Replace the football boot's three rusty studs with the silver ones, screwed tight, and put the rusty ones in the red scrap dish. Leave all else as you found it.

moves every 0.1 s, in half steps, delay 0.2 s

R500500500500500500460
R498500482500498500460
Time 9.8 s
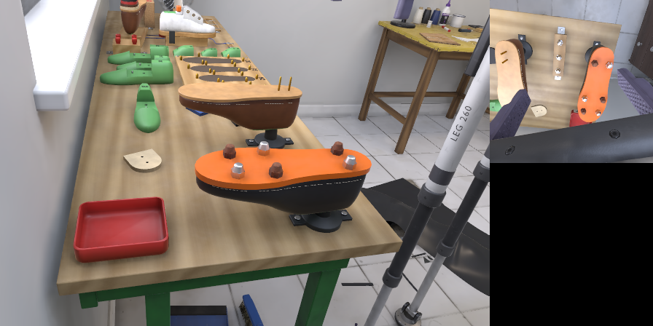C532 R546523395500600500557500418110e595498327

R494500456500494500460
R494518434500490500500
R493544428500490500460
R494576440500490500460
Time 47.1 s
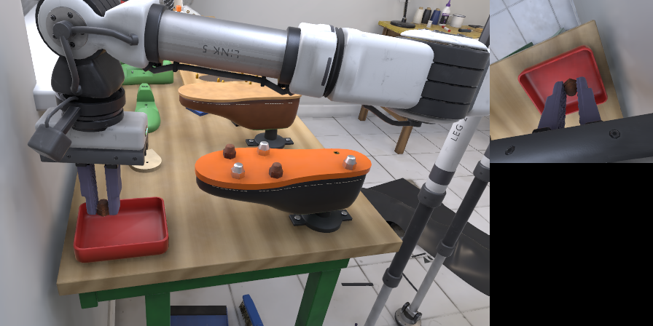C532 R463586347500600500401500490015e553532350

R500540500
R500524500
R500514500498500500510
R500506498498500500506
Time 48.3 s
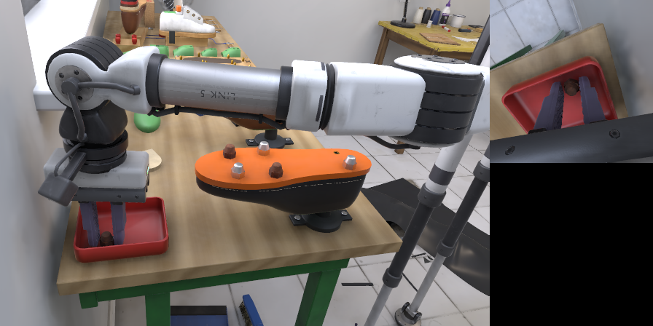C532 R463598346500600499401500490021e554538349

hold
hold
R500470502
R500440502500502500500
R507406505500510500500
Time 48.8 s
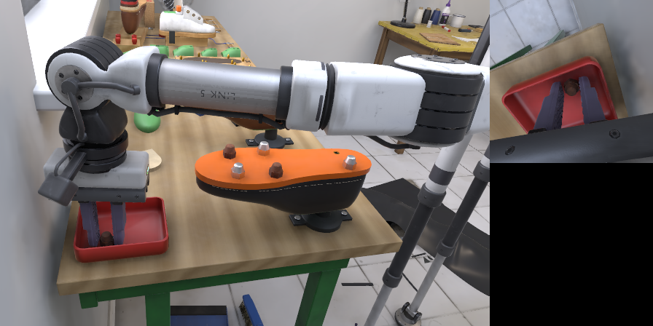C532 R463598346500600499401500490021e554538349

R516394512502520500504
R532392526502524500500
R547402540500526500500
R565424554500526498500
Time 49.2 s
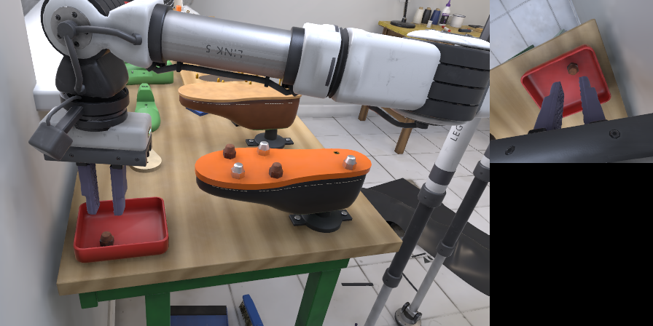C532 R465582347500600500400500496021e555530348

R579444565500526498500
R588470573502526498500e556478447
R593484577502526498500
R595496579502526498500
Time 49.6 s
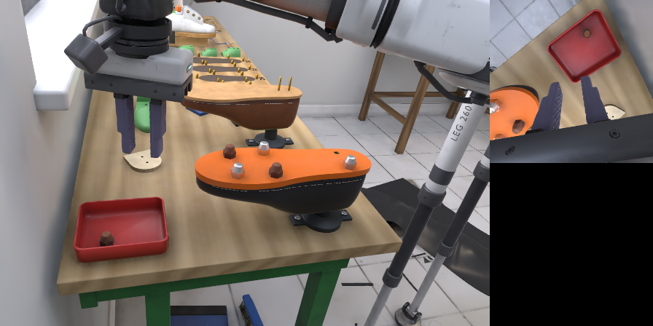C532 R476566357500600499401500514025e564520340

R595500579502526498500
R595502579502526500500
R595502579502526500500
R595506579502526498500
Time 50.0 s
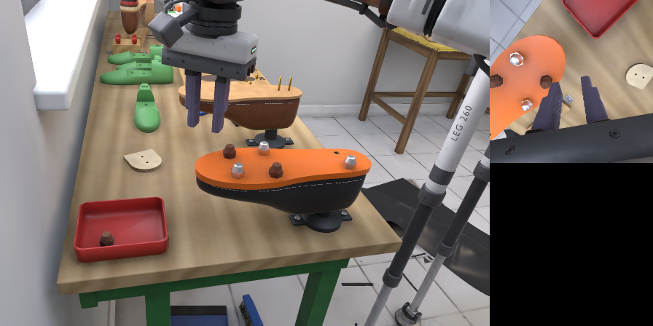C532 R495563372500600499405500532025e574517331

R595512579502526498500e518504486
R592528575502526498500
R586544572502526498500
R572568561502526498500
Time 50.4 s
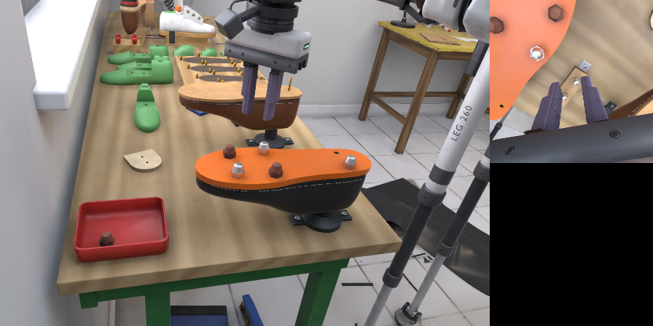C532 R514564387499600499412500548025e580515327

R557586549502526498500
R536588530502526500500
R518574514500524500500
R506544503500516500500
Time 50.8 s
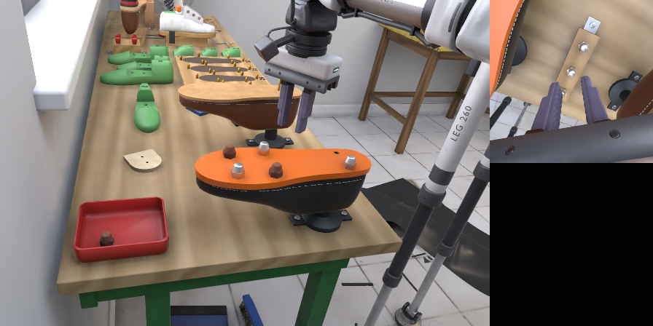C532 R529576399500600499422500563025e580520325

hold
hold
hold
hold
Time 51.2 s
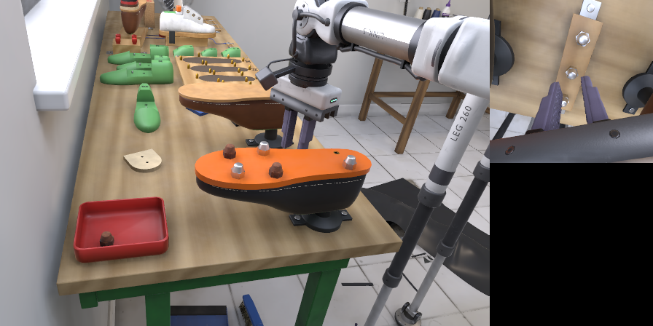C532 R531586401500600499430500572025e579525325

R496506501500498500500
R494518499
R496536499e496524497
R500548498
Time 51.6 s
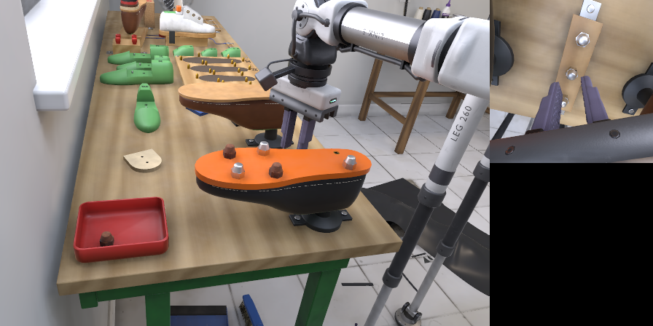C532 R530587401500600500430500571025e578525325

R500544500
R500528500
R500512500
hold
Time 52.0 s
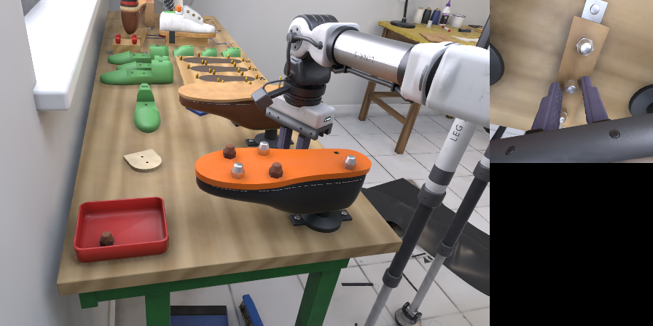C532 R530595401500600500430500571025e577529325

hold
R500500500500498500482
hold
hold
hold
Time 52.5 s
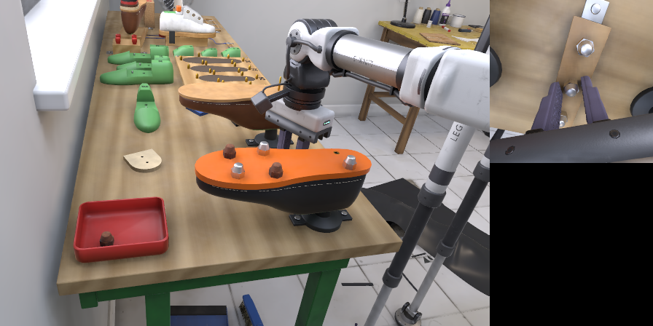C532 R530596401500600500429500571025e577530325

hold
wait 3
R500484500
R500466500
R500444500
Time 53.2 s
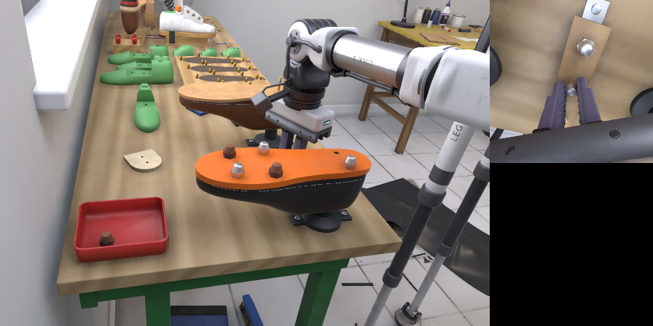C532 R530596401500600500429500570015e577530325

R500428498
R501418494502488500500
R505414489502474500500
R512416480500468498500
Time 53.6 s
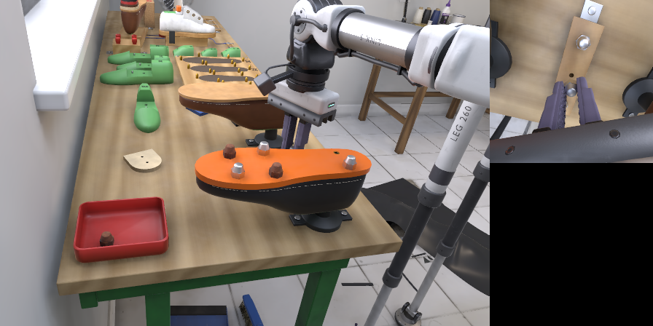C532 R530586401500600500429500570015e579525325

R518422467500466498500e539462489
R528442450500466500500e556476477
R534462435500466500500
R539482426500468500500
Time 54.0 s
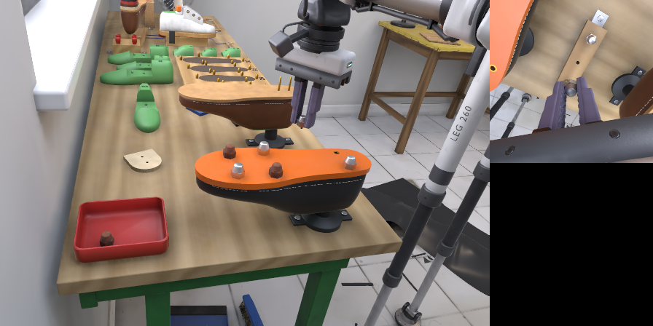C532 R532570397500600500417500555015e584516324

R541492426500468498500
R534500437500468498500
R524500455500468500500
R511500478500480500500
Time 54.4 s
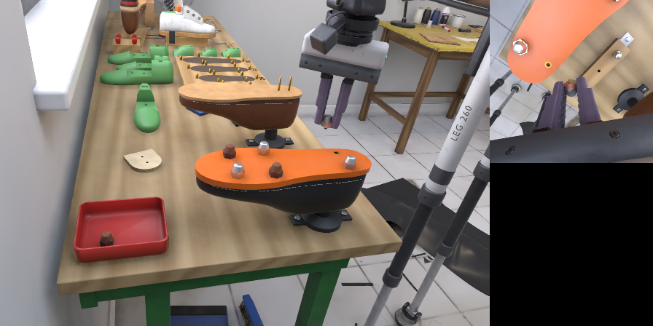C532 R540564383500600500406500535015e600514317

hold
R500502500
hold
hold
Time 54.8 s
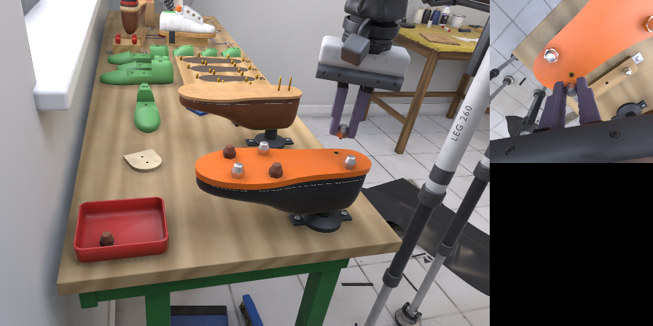C532 R543564377500600500402500521015e607513315

R500520500
R498538498
R500538498e495522495
R500524498498506500500
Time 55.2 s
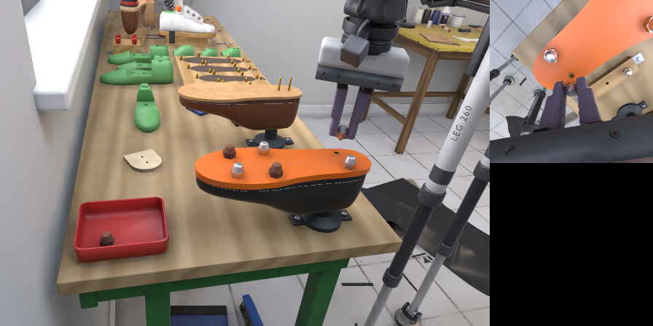C532 R543566377500600500402500521015e607514314

R500512500498544500500
R500504500500586500500
R500504500500612500500
R500504500500618500500e485552492
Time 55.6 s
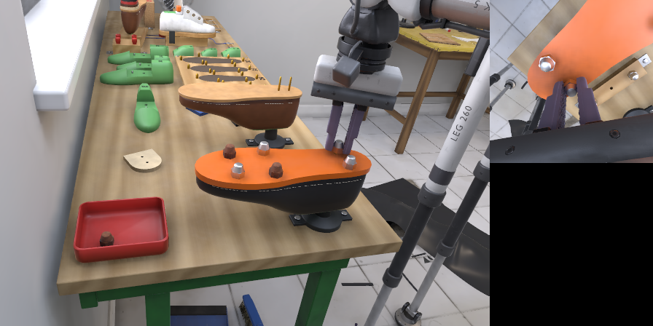C532 R543571377500600499405500531015e606518313

R500504500500620500500
R500504500500620500500e496520497
R502504500500620500500e502506498
R502504498500620500500e502496502
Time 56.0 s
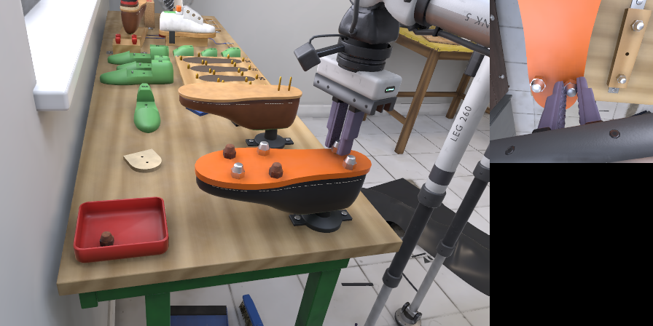C532 R543571377500600500454500589015e603527312

R502504498500620498500e502498500
R502504498500620498500
R500504498500620498500e500504498
R500504498500620500500e500504500
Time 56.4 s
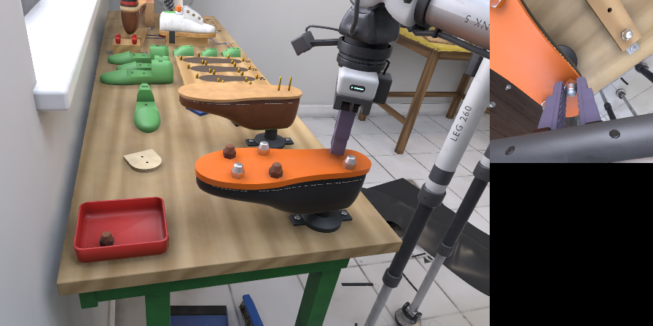C532 R543571377500600500533500594015e604526312

R500504498500620500500e504494499
R499504496500620500500e502500500
R499504496500620500500
R499504496498618500500e500500500
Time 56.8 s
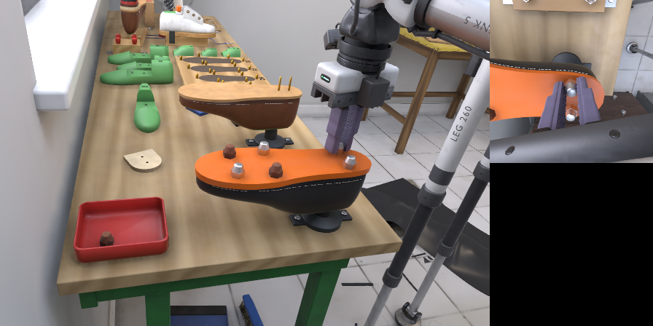C532 R543571377500600500592500540015e603527312

R500504498498618500500e500500500
R500504498500620500500e502492502
R498502498500620500500e500500500
R498502498500620500500e502500498
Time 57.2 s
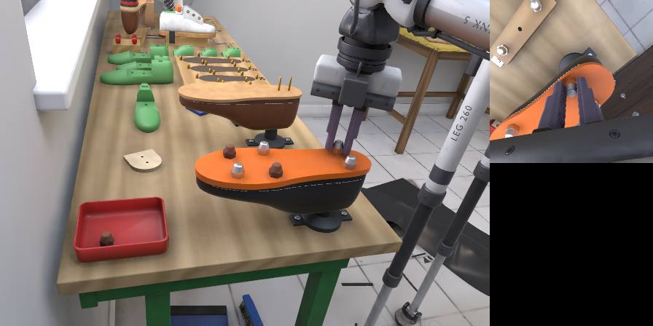C532 R543571377500600500592500462015e603527312

R498502498500620500500e502494500
R498502498500620500500
R498502498500620500500
R498502498500616500500
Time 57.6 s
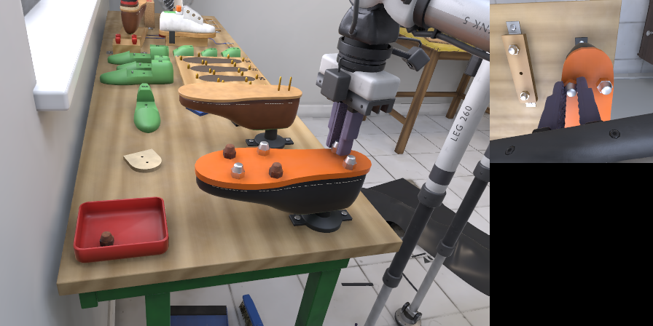C532 R543571377500600500535500406015e603527312

R498502498500598502500
R498502500500576502510
R498502500500544500500
R498502500500520500500
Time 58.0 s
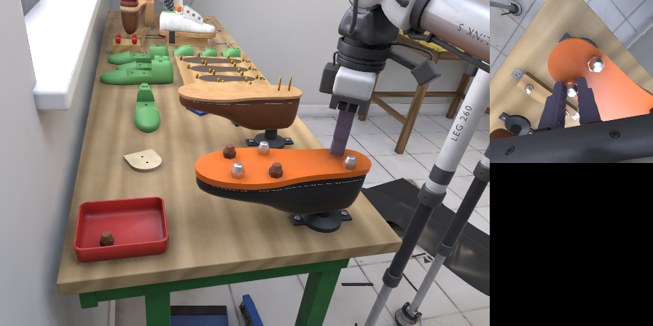C532 R543571377500600500460500408015e601533312

hold
R500500500500492500500
R500500500500454500500e506478501
R500500500500410500500e525432503
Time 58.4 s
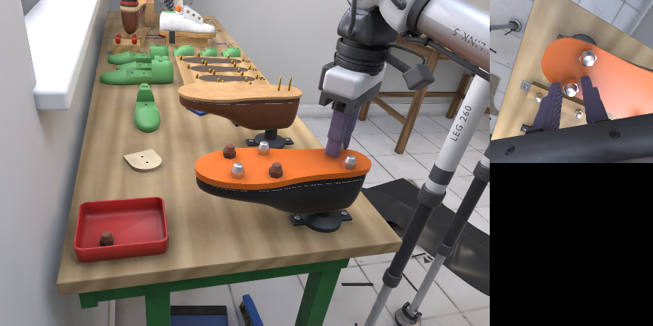C532 R542571377500600500443500418025e600535312

R500500498500384500500e531416506
R502498498500380500500
R500498500500380500500e513460506
R500500500500378500500
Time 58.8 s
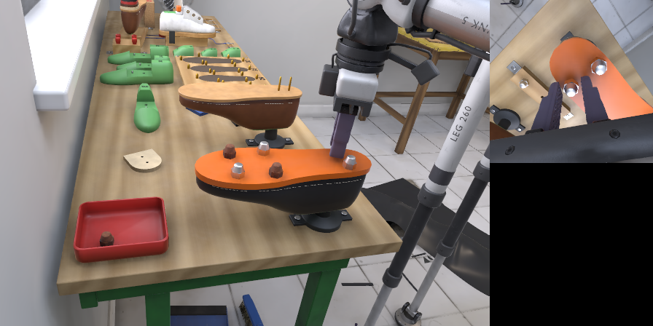C532 R543571377500600500490500401025e604524312

R500500500500378500500
R500500500500378500500e513460510
R500500500500380500500e507476507
R500500500500380500500e500504498
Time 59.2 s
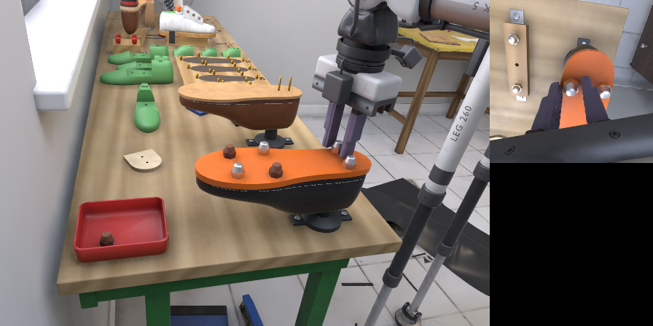C532 R543571377500600500567500425025e607516314

R500500498500380500500e502502498
R500500500500378500500e498508498
R500500500500378500500e502494502
R500500500500378500500e498506498
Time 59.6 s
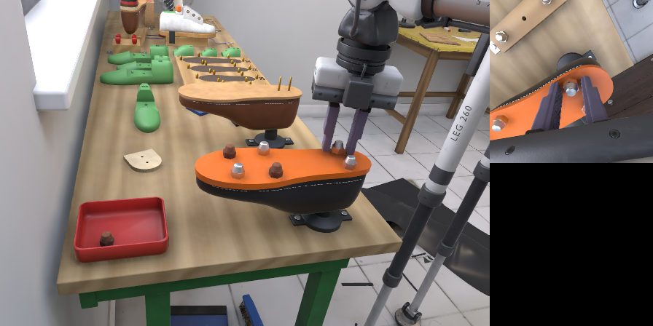C532 R543571377500600500600500499025e607514314

R500500500500380500500e502494502
R500500500500380500500e498508498
R500500500498378500500e500496502
R500500500500378500500e500506498
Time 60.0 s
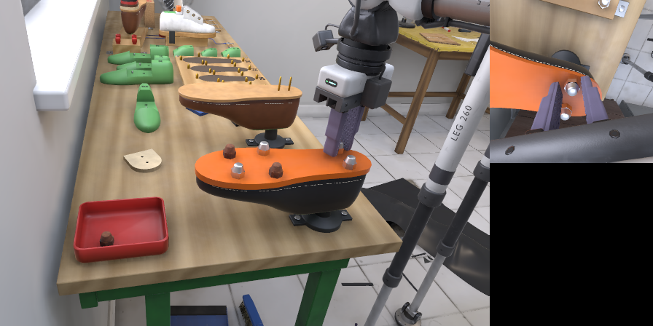C532 R543571377500600500568500573025e608514314

R500500500500380500500e502494502
R500498500500380500500e500504498
R500498500500378500500e502494502
R500500500500378500500e498506498
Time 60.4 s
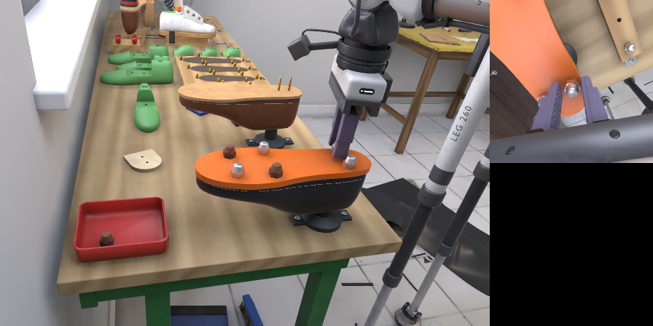C532 R543571377500600500492500600025e608514314

R500500500500378500500e500496502
R500500500500384500500e496510499
R500500500500406500500e498504500
R500500500500432500482
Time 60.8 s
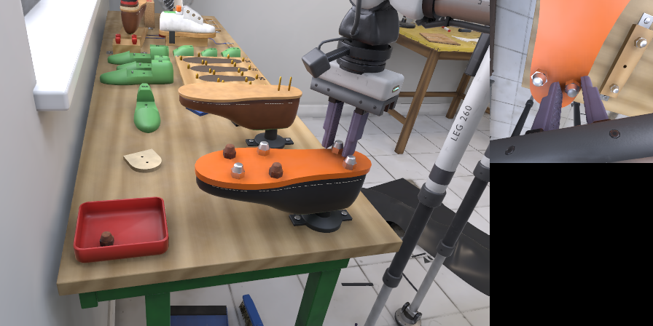C532 R543571377500600500420500560025e608514314

R500500500500458500500
R500500500500476500500
hold
R500500500500496500500
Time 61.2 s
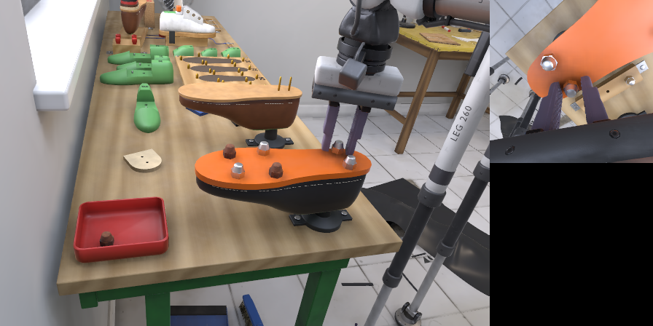C532 R543571377500600500401500513024e608513315

hold
hold
hold
hold
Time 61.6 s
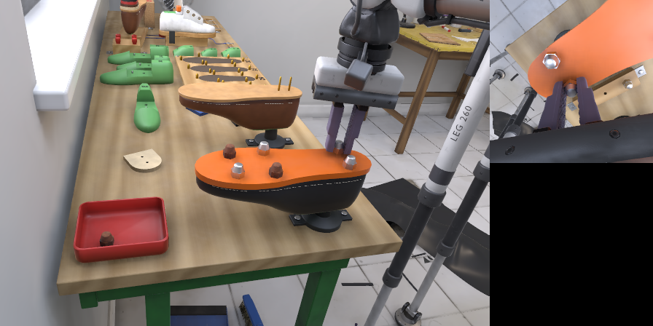C532 R543571377500600500400500508015e608512315

R500500500500548500500
R500500500500594500500e486546488
R500500500500620500500
R500502500500620500500
R500500500500620500500
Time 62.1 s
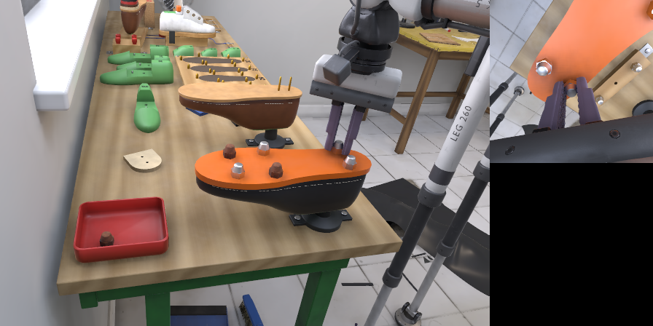C532 R543571377500600500411500547015e607516314

R500500500500620500500
R502500500500622500500e492526497
R502502500500622500500e498510498
R502502500500622500500
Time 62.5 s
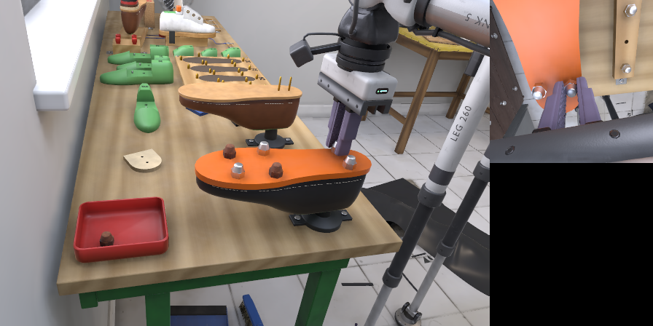C532 R542571377500600500474500597015e604525312

R502500498500620500500e500502500
R502500498500622500500e500504500
R502502498500622500500e506492499
R502500498500622500500e502498500
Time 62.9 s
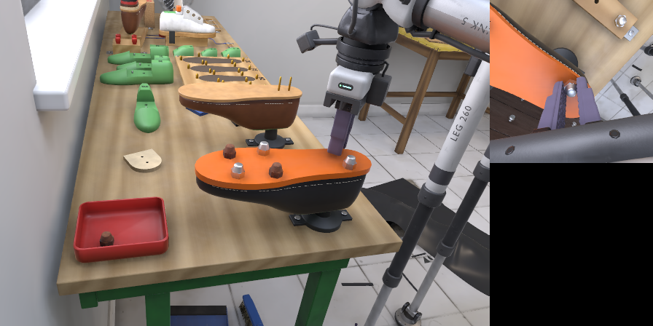C532 R542571377500600500555500584015e603528312

R500500498500620500500e498502500
R499500496500620500500e502498500
R499502496500620500500
R499500496500620500500e504488501
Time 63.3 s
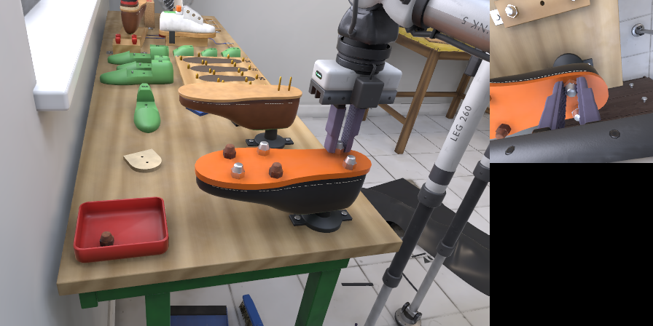C532 R543571377500600500599500516015e603527312

R499500496500622500500
R499500496500622502500e502490504
R498502496500622502500e504498499
R498502496500620502500
